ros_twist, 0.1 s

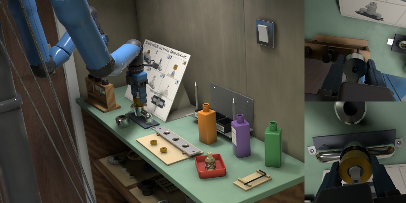R 470 97 99, 0 0 -100, -1 100 0, 50. L 444 332 237, 23 8 -97, -8 -99 -10, 38. Base. Camera -453 -1584 801, 47 81 -35, 84 -54 -10

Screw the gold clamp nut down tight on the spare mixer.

right_twist: {linear: {x: -0.006, y: -0.002, z: 0.000}, angular: {x: 0.00, y: 0.00, z: -2.08}}
right_gripper: {position: 0.041}
left_twist: {linear: {x: 0.000, y: 0.000, z: 0.000}, angular: {x: 0.00, y: 0.00, z: 0.00}}
left_gripper: {position: 0.028}
cmd_vel: {linear: {x: 0.000, y: 0.000}, angular: {z: 0.00}}
